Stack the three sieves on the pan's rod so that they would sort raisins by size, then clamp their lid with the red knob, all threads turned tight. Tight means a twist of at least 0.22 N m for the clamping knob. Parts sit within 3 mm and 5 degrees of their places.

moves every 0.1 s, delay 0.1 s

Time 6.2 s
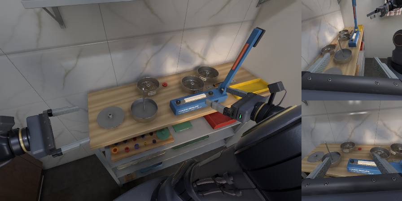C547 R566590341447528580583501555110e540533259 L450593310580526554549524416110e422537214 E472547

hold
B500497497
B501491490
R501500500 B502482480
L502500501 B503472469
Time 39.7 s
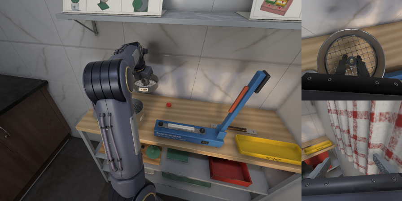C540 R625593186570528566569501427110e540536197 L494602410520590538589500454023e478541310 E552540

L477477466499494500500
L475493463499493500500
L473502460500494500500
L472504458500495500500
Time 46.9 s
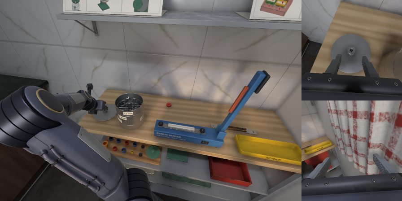C540 R625593186570528566569501427110e540536197 L431639394502579562600500497053e445549295 E552540

L501522519
L501524521
L501520517
L501514512500499500460
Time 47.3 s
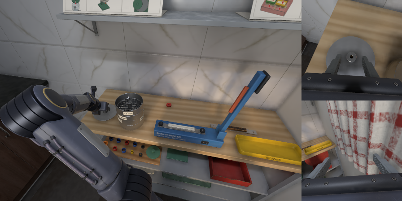C540 R625593186570528566569501427110e540536197 L431649402503579561600500496053e440555304 E552540

L501507506500499500460
L501503503500500501460
hold
L500499499500500500460
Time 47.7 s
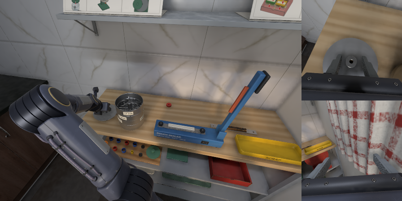C540 R625593186570528566569501427110e540536197 L431651404502579561600500497036e440557307 E552540

L500499499500500500464
hold
hold
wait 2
L501487499
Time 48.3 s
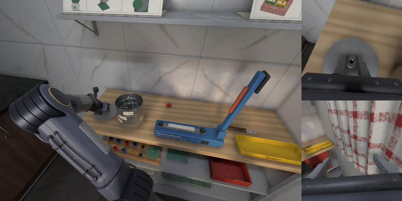C540 R625593186570528566569501427110e540536197 L431651404502579561600500497027e440556307 E552540

L501473499
L501457500500504500500
L502447500500507500500e507488480
L501442500501508500500e508489480
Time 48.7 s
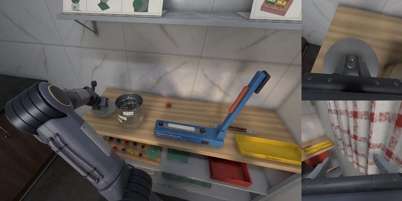C540 R625593186570528566569501427110e540536197 L431635404505579561600500492027e444551301 E552540

L502442499501508500500
L504442499500509500500
L508441498500509500500
L517447494500510500500
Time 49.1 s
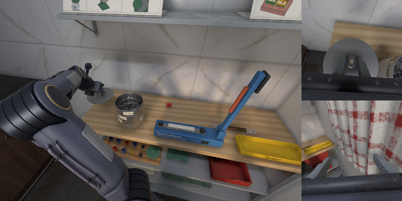C540 R625593186570528566569501427110e540536197 L433611403512579560598500480027e450546296 E552540

L528455489500511500500e512491486
L541472483500511499500e506494479
L550487479501511499500e500497474
L554496478500510500500e496500473
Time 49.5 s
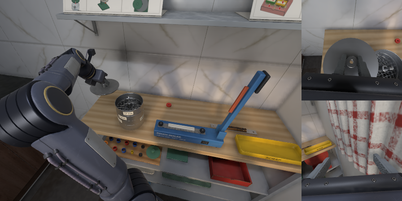C540 R625593186570528566569501427110e540536197 L449598397522579558594500465027e454543287 E552540

L554499478500509500500
L548503480500508499500
L540507483500507499500
L530510488500505500500
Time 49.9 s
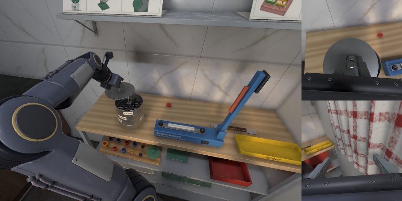C540 R625593186570528566569501427110e540536197 L469600389528579555589500454027e452544279 E552540

L522511491500504500500
L512507494
hold
hold
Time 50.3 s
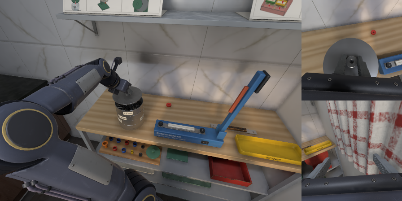C540 R625593186570528566569501427110e540536197 L475603386530579554587500451027e452544278 E552540

hold
L501502501
L502505502
L502507502
L501507501
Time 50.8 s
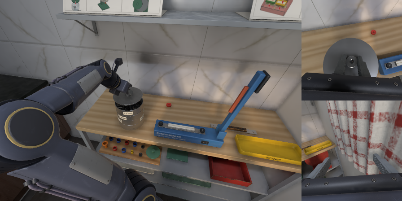C540 R625593186570528566569501427110e540536197 L475604387530579554587500451027e452544279 E552540

L500508500
L500510499
L500513499
L500515500
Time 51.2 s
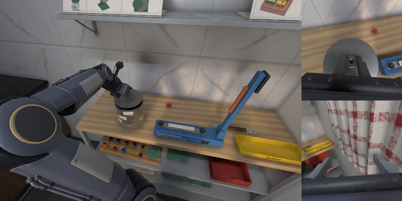C540 R625593186570528566569501427110e540536197 L475609387530579554587500451027e452544280 E552540

L500514499
L500510499500500500525e496502503
L500505499
hold
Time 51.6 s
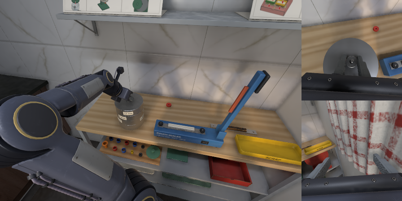C540 R625593186570528566569501427110e540536197 L475614387530579554587500451027e451544281 E552540

hold
L500500500
hold
hold
hold
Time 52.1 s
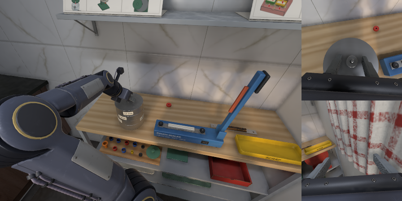C540 R625593186570528566569501427110e540536197 L475614387530579554587500451052e451544282 E552540

L496490493500500500506
L492480485
L490468478500501500500
L494464478499502501500
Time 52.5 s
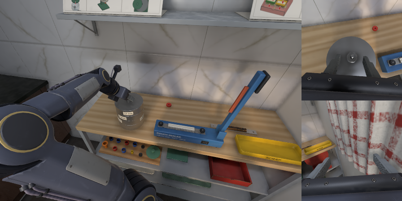C540 R625593186570528566569501427110e540536197 L472607382530579554587500451058e450546274 E552540

L511471493497506505500
L531484512494512508500
L544495526492515510500
L546501529493515510500
